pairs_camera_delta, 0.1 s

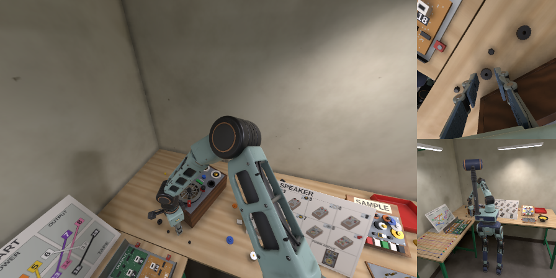R -152 427 675, 0 82 57, -57 -47 67, 36. Base. Head 17 35. Camera 1575, 0 -82 -57

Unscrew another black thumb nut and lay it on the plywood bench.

position x=+0 y=-23 z=-16 rotation rx=+0.0 ry=+15.2 rz=+10.5 | base forward=+0 left=+0 turn_left=+0.0
